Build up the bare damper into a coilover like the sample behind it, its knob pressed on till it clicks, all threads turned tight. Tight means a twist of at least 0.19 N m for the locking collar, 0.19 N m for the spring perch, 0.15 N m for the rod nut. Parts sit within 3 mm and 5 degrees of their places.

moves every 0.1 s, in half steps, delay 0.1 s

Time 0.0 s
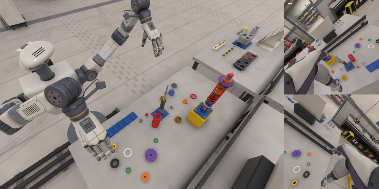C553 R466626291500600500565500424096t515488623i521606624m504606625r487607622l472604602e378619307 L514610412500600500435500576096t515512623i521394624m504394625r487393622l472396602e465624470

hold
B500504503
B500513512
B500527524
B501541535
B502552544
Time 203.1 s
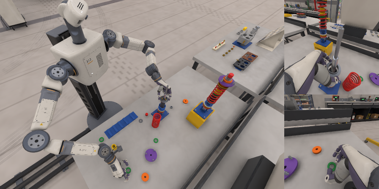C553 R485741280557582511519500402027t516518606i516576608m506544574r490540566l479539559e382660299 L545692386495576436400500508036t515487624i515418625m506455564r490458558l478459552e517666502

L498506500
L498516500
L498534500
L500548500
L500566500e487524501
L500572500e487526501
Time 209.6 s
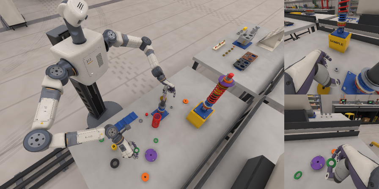C553 R499716306555582516528500404018t517523607i517569608m506544564r490542557l478541552e389654298 L561717411501582442400500499048t515496624i515410626m506456574r490460566l479461559e511667517

R557410596500488500500e571478503
R557410596500488500500e576482509
R559410597500488500500e581478512
R557412596502488500500e584474517
R557412596502488500500e589472524
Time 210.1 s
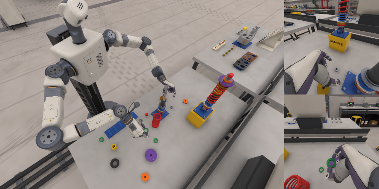C553 R513693329553582521538500407018t517523607i517568608m506544564r490542557l478541552e407649299 L561717411501582442400500499048t515496624i515410626m506456574r490460566l479461559e511667517

R557412596500488500500e592468530
R558412599500488500500e594464537
R558414599500488500500e593458543
R559412597500488500500e591456551
R559414597500488500500e586454556 Le500500502
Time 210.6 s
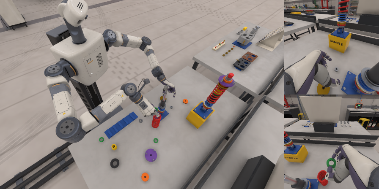C553 R526672353551582527547500412018t517523607i517568608m506544564r490542557l478541552e429641307 L561717411501582442400500499048t515496624i515410626m506456574r490460566l479461559e511667517

R558412599500488500500e582452563 Le500500500
R558416599500488500500e581452571
R555422596500488498500e570456571
R547450582500490498500e558470564
R537484563500492498500e542486550
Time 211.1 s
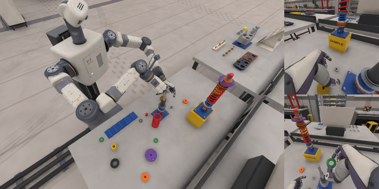C553 R542650379547582532556500417018t517523607i517568608m506544564r490542557l478541552e452628326 L561717411501582442400500499048t515496624i515410626m506456574r490460566l479461559e511667517

R521528533
R508556512
R500570498
R498572498500500500500
R500572500e495538495
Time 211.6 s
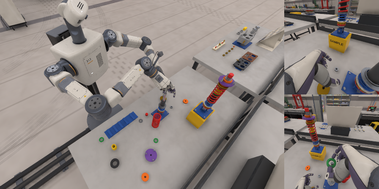C553 R545657386547582533558500419018t517523607i517568608m506544564r490542557l478541552e454633328 L561718411501582442400500499048t515496624i515410626m506456574r490460566l479461559e511667517

R500572500e497532497
R500564500
R500552500
R500530500
hold
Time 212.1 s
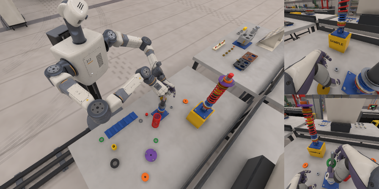C553 R545673386547582533558500419018t517523607i517568608m506544564r490542557l478541552e453641328 L561718411501582442400500499048t515496624i515410626m506456574r490460566l479461559e511667517

hold
hold
R498506498
R498514498
R498526498
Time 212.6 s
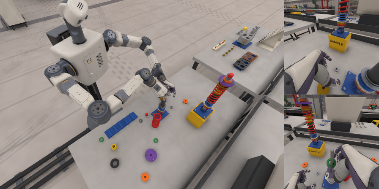C553 R545675386547582533558500419018t517523607i517568608m506544564r490542557l478541552e453642328 L561717411501582442400500499048t515496624i515410626m506456574r490460566l479461559e511667517

R500536500
R500558500e499526504
R500576500t500503499i500495498m500500501e495536503
R500580500t500502499i500496498m500500502r500500501l500500501e497536505
R500570500r500500502l500500502
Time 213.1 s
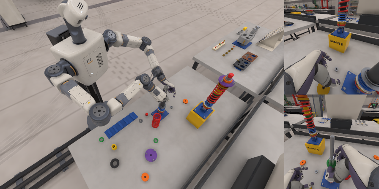C553 R545688385547582533558500419018t517523607i517568608m506544564r490542557l478541552e452648328 L561717411501582442400500499048t515496624i515410626m506456574r490460566l479461559e511667517

R500550500m500500502
R498530500m500500502r500500502
R500512500
R500504500
hold
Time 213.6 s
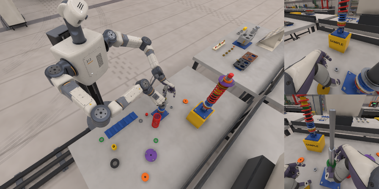C553 R545697385547582533558500419018t518523607i517568608m506544568r490542560l478541554e452654329 L561717411501582442400500499048t515496624i515410626m506456574r490460566l479461559e511667517

hold
Rt499501499i500498499
Rt499500500i500500501
Rt500498500i500502500
Rt500495501i500504500
Rt499493500i499508499m500500502r500500501l500500501
Rt499496500m500500504r500500502l500500502
Rt499498499m500500505
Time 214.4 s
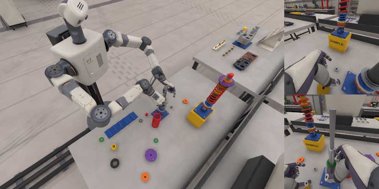C553 R545698385547582533558500419025t517519608i517573608m506544568r490542560l478541554e452654329 L561718411501582442400500499048t515496624i515410626m506456574r490460566l479461559e511667517

Rt500500499i500501500r500500502l500500502
Rm500500503r500500502
Rr500500502l500500502
Rr500500502l501500501
hold
Rr500499501l501499501
R497500497
R484496488r500499501
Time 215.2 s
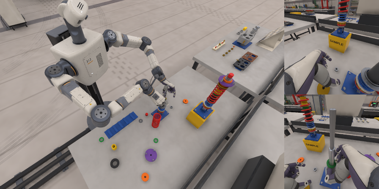C553 R545697385547582533558500419028t517517606i516577607m506544574r490541565l478540558e452654329 L561717411501582442400500499048t515496624i515410626m506456574r490460566l479461559e511667517

R468494477t500501500l500499501
R448500468t500503499i500497499m500500499
R433510461t500501500i500499500m500499500e450500448
R417524457e437508443
R404536452m500500501e424510438
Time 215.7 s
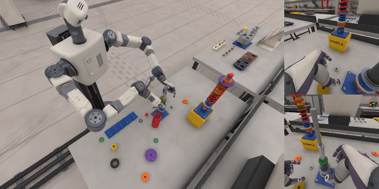C553 R536698380547582533558500419025t516519606i516575607m506544574r490540566l478539559e445654322 L561717411501582442400500499048t515496624i515410626m506456574r490460566l479461559e511667517

R392546450
R389548447
R385550446e393518446
R387548446e388510451
R385548446e384504458
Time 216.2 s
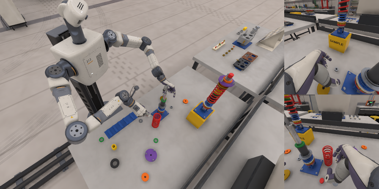C553 R508709366547582533558500419026t516518606i516576607m506544575r490540566l478539559e418658305 L561717411501582442400500499048t515496624i515410626m506456574r490460566l479461559e511667517

R383550446e375502464
R385548446e373498472
R387548444e369492479
R385550446e368484487
R385548446e370474496
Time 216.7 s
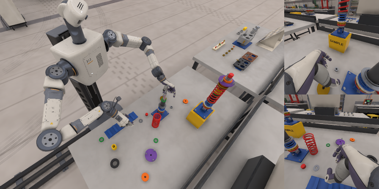C553 R483719354547582533558500419026t516518606i516576607m506544575r490540566l478539559e393658299 L561718411501582442400500499048t515496624i515410626m506456574r490460566l479461559e511667517

R385548446
R387548444
R387550444
R389548447
R390546449
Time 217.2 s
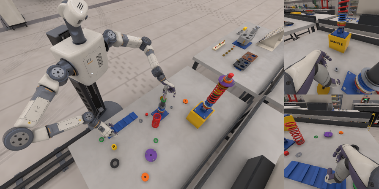C553 R452732340547582533558500419026t516518606i516576607m506544575r490540566l478539559e358648301 L561717411501582442400500499048t515496624i515410626m506456574r490460566l479461559e511667517

R398542451
R420534462
R444524473
R474512488
hold
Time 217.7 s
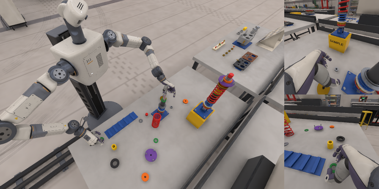C553 R433740331547582533558500419026t516518606i516576607m506544575r490540566l478539559e349642304 L561717411501582442400500499048t515496624i515410626m506456574r490460566l479461559e511667517

hold
hold
R500518500
R500534500
R500544500
R500536500
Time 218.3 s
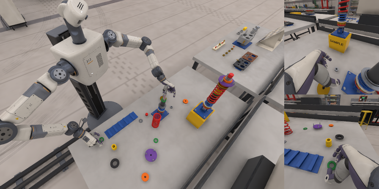C553 R432745330547582533558500419026t516518606i516576607m506544575r490540566l478539559e351645304 L561717411501582442400500499048t515496624i515410626m506456574r490460566l479461559e511667517

R500522502
R500508500
hold
Rt500505500i500495500
R500500500
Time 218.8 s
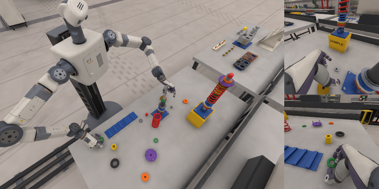C553 R432749330547582533558500419026t516518606i516575607m506544575r490540566l478539559e353647303 L561717411501582442400500499048t515496624i515410626m506456574r490460566l479461559e511667517

Ri500495500
Ri500495500
Ri500495500
Rt500498500i500499500
Rt500501499i500499499m500500498r500500499l501500499
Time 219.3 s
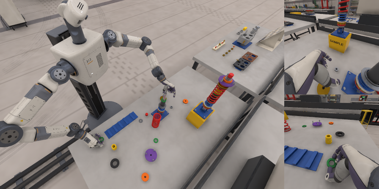C553 R432749330547582533558500419019t517522607i517568608m506544575r490540566l478539559e353647303 L561717411501582442400500499048t515496624i515410626m506456574r490460566l479461559e511667517

Rt500504499i500498499m500500497r500500497l501501497
Ri501496499m500500497
Rm500500497r500500497l501500497
Rt500502499i500496499m500500497r500500497l500500498
Ri500497499m500500497l500501498
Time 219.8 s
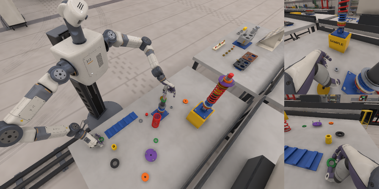C553 R432749330547582533558500419018t517523607i517569608m506544571r490540562l479539556e353647303 L561717411501582442400500499048t515496624i515410626m506456574r490460566l479461559e511667517

Rm500500497r500501498
hold
R504490501
R508472500
R522454501
R540442505
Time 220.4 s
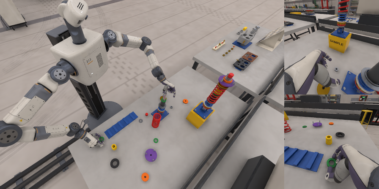C553 R433745330547582533558500419018t517523607i517569608m506544567r490541560l479541554e351645304 L561718411501582442400500499048t515496624i515410626m506456574r490460566l479461559e511667517

R565434510
R589426515
R602418522e538508486
R606416531e551514481
R603414535e566516480
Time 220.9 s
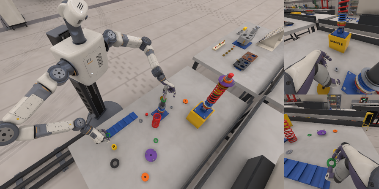C553 R451728334547582533558500419018t517523607i517569608m506544567r490541560l479541554e357645301 L561717411501582442400500499048t515496624i515410626m506456574r490460566l479461559e511667517

R600418540e578518478
R599414544e593512477
R596416546
R596416548
R596416550
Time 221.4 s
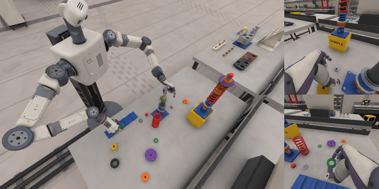C553 R473709343547582533558500419018t517523607i517569608m506544567r490541560l479541554e374647297 L561718411501582443400500499048t515496624i515410626m506456574r490460566l479461559e511667517

R595416552i501496498
R595414554t500502499i501495498e628478506
R595414554t500503499m500500499r500501499l500500499e630468516
R595412554t500501499i501496499e624460523
R594414556e618464532
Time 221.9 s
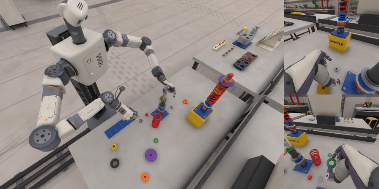C553 R499687357547582533558500419018t517523607i517569608m506544567r490542560l478541554e410643299 L561718411501582443400500499048t515496624i515410626m506456574r490460566l479461559e511667517

R594414556m500500501l501500501e614460541
R594414558r500500501e607456546
R592416557e599454553 Le500500502
R590416557e591450559
R589416559
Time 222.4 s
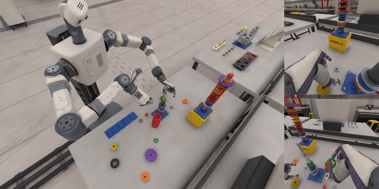C553 R519668369546582533558500419018t517523607i518569608m506544567r490542560l479541554e431634308 L561718411501582443400500499048t515496624i515410626m506456574r490460566l479461559e511667517

R589416559
R591418559
R579444550
R559482538e542482550
R534522522e525506528
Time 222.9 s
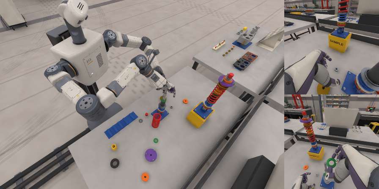C553 R542649384546582533558500419018t517523607i518569608m506544567r490542560l479541555e452623327 L561718411501582442400500499048t515496624i515410626m506456574r490460566l479461559e511667517

R515548507e510524508
R504566501e501536496
R500572498
R500570500
R500568500
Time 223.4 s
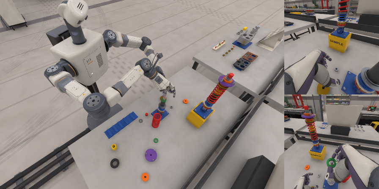C553 R545660386547582533558500419018t517523607i518569608m506544567r490542560l479541555e453629328 L561718411501582443400500499048t515496624i515410626m506456574r490460566l479461559e511667517

R500564500
R498558500e500526500
R498540500
R500518500
hold
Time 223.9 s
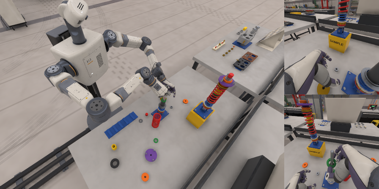C553 R545674386547582533558500419018t517523607i518569608m506544567r490542560l479541555e453636328 L561717411501582442400500499048t515496624i515410626m506456574r490460566l479461559e511667517

R500500500
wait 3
R500506500
R500514500
R500524498
R500534498
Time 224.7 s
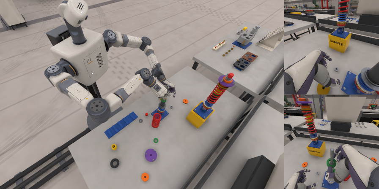C553 R545676386547582533558500419018t517523607i518569608m506544567r490542560l479541555e453638327 L561717411501582442400500499048t515496624i515410626m506456574r490460566l479461559e511667517

R500554498
R498576500e501538506
R502580502e499540506
R502566502e499532506
R500546502e499522504
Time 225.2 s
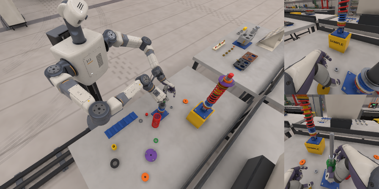C553 R545691385547582533558500419018t517523606i518569608m506544567r490542560l479541555e453646328 L561717411501582442400500499048t515496624i515410626m506456574r490460566l479461559e511667517

R500528500e501514504
R500514500
hold
hold
hold
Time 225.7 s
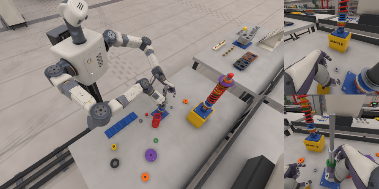C553 R545696385547582533558500419018t517523606i518569608m506544567r490542560l479541555e453648328 L561718411501582442400500499048t515496624i515410626m506456574r490460566l479461559e511667517

hold
Ri500498499
Rt500501500i500499500
Rt500499500i500501500
Rt500496500i500503500
Rt499494501i499507500
Rt499495500m500500503r500500502l500500502
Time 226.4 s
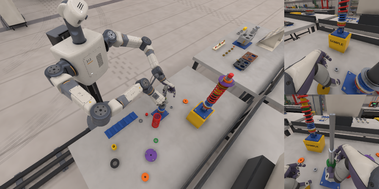C553 R545696386547582533558500419020t517522606i518570608m506544567r490542560l479541555e453648328 L561717411501582442400500499048t515496624i515410626m506456574r490460566l479461559e511667517

Rm500500505
Rm500500505
Rm500500504r500500502l500500502
hold
Rr500500502
